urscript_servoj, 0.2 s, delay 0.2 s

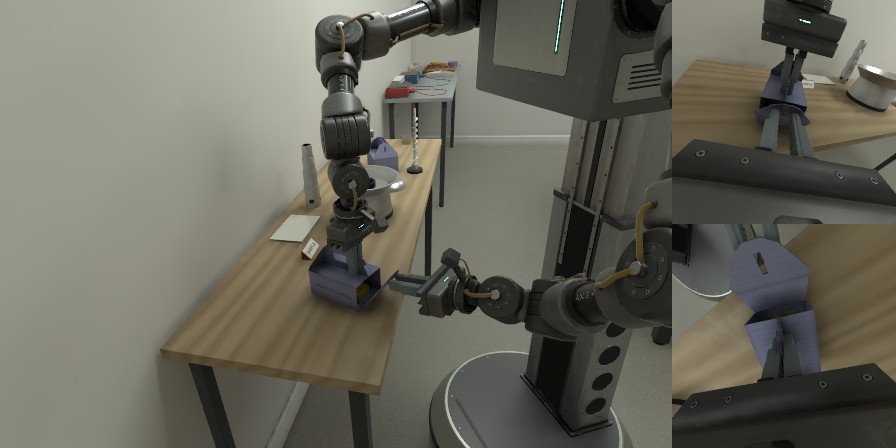R joints 83 -6 -126 78 -54 0 -133, 485 -13 75, 0 0 -100, 78 62 0, 3. L joints 35 36 -114 96 47 -1 -137, 419 71 76, 62 -77 -18, -78 -62 0, 16. Torso joints 855. Base. Camera 663 738 576, -17 -87 -45, -97 23 -9
servoj([1.4495, -0.0977, -2.1984, 1.3562, -0.9460, 0.0063, -2.3191]) # right
rq_move(249) # right
servoj([0.6104, 0.6289, -1.9820, 1.6692, 0.8240, -0.0188, -2.3982]) # left
rq_move(219) # left
set_torso([0.855])
set_base([0.000, 0.000, 0.0000])

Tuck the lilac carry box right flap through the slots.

servoj([1.4473, -0.0975, -2.1990, 1.3527, -0.9454, 0.0057, -2.3175]) # right
rq_move(255) # right
servoj([0.6711, 0.5669, -1.9416, 1.6853, 0.7563, -0.1100, -2.3812]) # left
set_base([0.000, 0.000, 0.0003])
